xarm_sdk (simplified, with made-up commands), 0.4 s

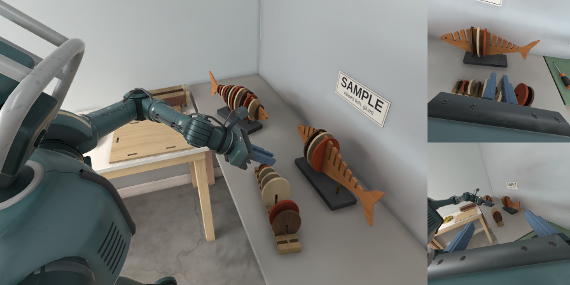R 333 -407 316, 53 84 -8, 85 -53 -2, 110. L 529 110 187, 80 -24 -55, -29 -96 0, 13. Base. Camera 204 -372 681, 27 75 -60, 91 -40 -8
right.set_servo_cartesian([332.9, -407.1, 316.0, -167.0, -85.1, 44.7])
right.set_gripper_position(850)
left.set_servo_cartesian([529.4, 110.3, 187.2, -179.6, -56.8, -17.1])
left.set_gripper_position(98)
base.move(0.0, 0.0, 0.0)

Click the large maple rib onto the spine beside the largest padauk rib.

right.set_servo_cartesian([333.1, -407.2, 315.7, -166.8, -85.0, 44.5])
left.set_servo_cartesian([509.7, 95.2, 151.3, -179.6, -56.8, -18.6])
base.move(0.0, 0.1, 0.0)
